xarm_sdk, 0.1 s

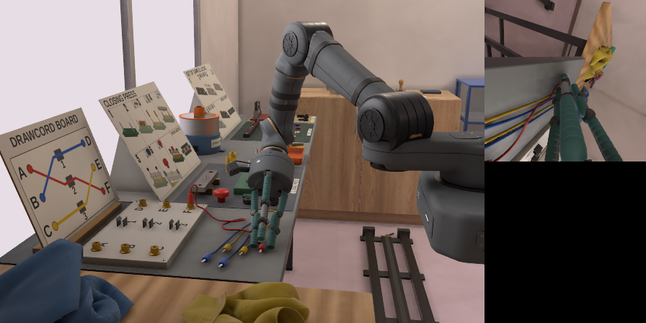R 457 -16 22, -1 81 -59, -87 28 40, 25. Base. Camera 296 1024 457, 18 -95 -25, -98 -19 0
arm.set_servo_cartesian([457.3, -16.2, 22.4, 145.8, 44.4, -133.3])
arm.set_gripper_position(166)
base.move(0.0, 0.0, 0.0)

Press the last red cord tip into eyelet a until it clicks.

arm.set_servo_cartesian([457.7, -16.1, 19.6, 146.5, 44.4, -132.8])
arm.set_gripper_position(167)
